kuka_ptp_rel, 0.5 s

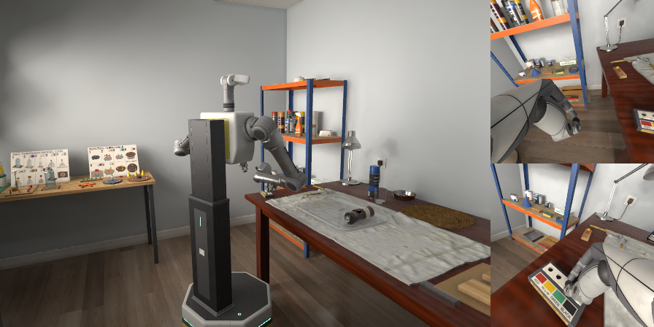R joints 34 15 -78 100 -5 -78 109, 505 107 44, 6 34 -94, 98 -17 0, 2, tips 16 37 134, 18 63 136, 7 48 68, -11 47 61. L joints -3 65 -19 123 44 -46 55, 522 378 153, 3 -37 -93, -100 -8 0, 3, tips 16 -36 134, 17 -62 136, 7 -49 68, -11 -46 60. Torso joints 791. Base. Camera -1097 -1345 660, 67 72 -19, 73 -69 -2

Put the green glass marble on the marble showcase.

R: PTP_REL {A1 -0.05, A2 0.02, A3 -0.02, A4 -0.01, A5 -0.05, A6 0.03, A7 0.01}
R: GRIP(6.2)
R: SET_thumb({thumb_x -3.8, thumb_y -9.5, thumb_z 2.1})
R: SET_index({index_x -0.7, index_y 9.9, index_z 2.3})
L: GRIP(0.0)
